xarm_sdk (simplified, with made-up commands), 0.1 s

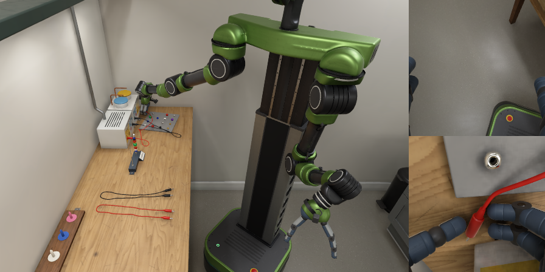R 3 -922 1, 6 -11 -99, 86 51 0, 21, tips 0 -19 129, 12 19 130, -12 18 131. L 361 360 152, 47 25 -85, 22 -96 -16, 126, tips 0 75 145, 12 -74 147, -12 -74 147. Base. Camera 1005 406 961, -64 -51 -58, -64 77 3
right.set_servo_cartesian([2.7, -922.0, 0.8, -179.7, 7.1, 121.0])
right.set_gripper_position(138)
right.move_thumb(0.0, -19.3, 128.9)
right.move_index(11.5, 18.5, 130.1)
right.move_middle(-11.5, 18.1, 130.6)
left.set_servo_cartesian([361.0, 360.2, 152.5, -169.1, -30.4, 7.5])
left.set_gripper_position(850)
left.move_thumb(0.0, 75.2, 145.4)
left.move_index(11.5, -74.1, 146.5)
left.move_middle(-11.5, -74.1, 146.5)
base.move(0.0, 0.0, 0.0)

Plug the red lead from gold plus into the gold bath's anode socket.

right.set_servo_cartesian([3.2, -920.5, -3.3, -180.0, 7.0, 121.0])
right.set_gripper_position(94)
right.move_thumb(0.0, -14.9, 128.3)
right.move_index(11.5, 15.7, 130.9)
right.move_middle(-11.5, 13.8, 129.6)
left.set_servo_cartesian([360.9, 359.5, 152.9, -169.2, -30.4, 7.5])
